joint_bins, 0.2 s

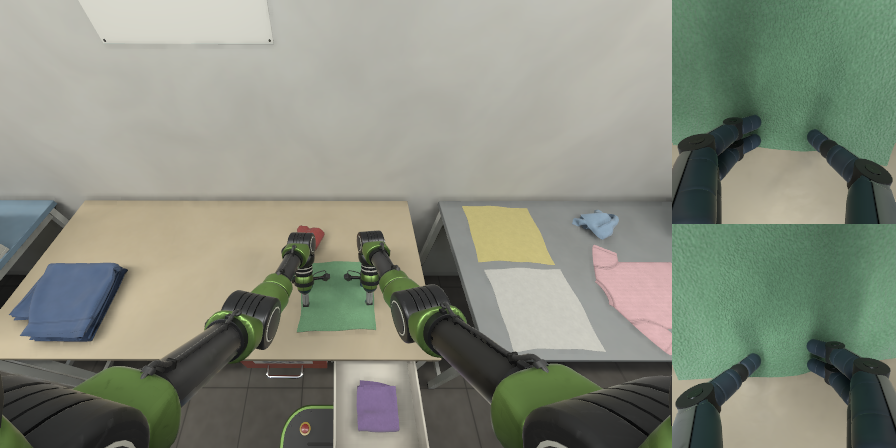R joints -12 33 33 6 -105 9, 538 -111 799, 1 0 -100, 100 4 1, 50, tips 0 -34 145, 12 33 146, -12 33 146. L joints -12 31 37 10 -106 14, 532 105 799, 1 0 -100, -100 -4 -1, 50, tips 0 34 145, 12 -33 146, -12 -33 147. Torso joints 746. Base. Head 0 52. Camera 109 0 1745, 62 0 -78, 0 -100 0

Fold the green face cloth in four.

128 128 128 128 128 128 84 128 130 128 128 126 128 128 126 128 128 128 128 128 128 128 83 128 126 128 128 130 128 128 130 128 128 128 128 128 128 128
